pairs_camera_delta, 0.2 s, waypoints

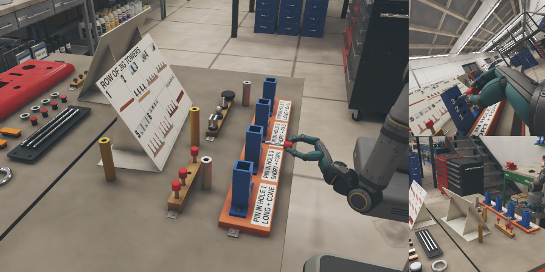R 228 25 951, -96 -16 23, 26 -78 57, 14, tips 13 25 104, 18 52 105, 4 52 105. Base. Camera 1521, 0 -84 -54

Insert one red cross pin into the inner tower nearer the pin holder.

position x=-18 y=-4 z=+5 grip=-14 thumb thumb_x=+2 thumb_y=+18 thumb_z=-6 index index_x=+0 index_y=-13 index_z=-4 middle middle_x=-1 middle_y=-5 middle_z=-3 | base forward=+1 left=-1 turn_left=+0.0
